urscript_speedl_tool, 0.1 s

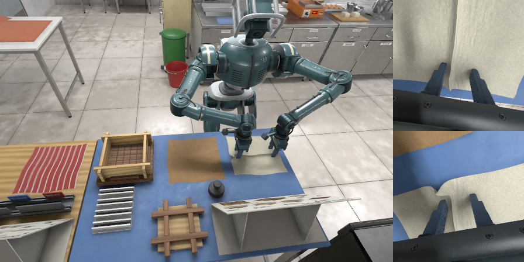R 243 849 668, -1 100 0, -5 0 100, 40. L 422 849 684, 0 100 0, -5 0 100, 41. Base. Camera 862, 3 72 69, 100 -4 0

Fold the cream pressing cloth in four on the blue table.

speedl(in_tool([0.001, 0.006, 0.000, -0.02, -0.02, 0.01]), a=5) # right
rq_move(185) # right
speedl(in_tool([-0.004, -0.002, 0.000, -0.02, 0.01, 0.00]), a=5) # left
rq_move(182) # left
set_base([0.000, 0.000, 0.00])
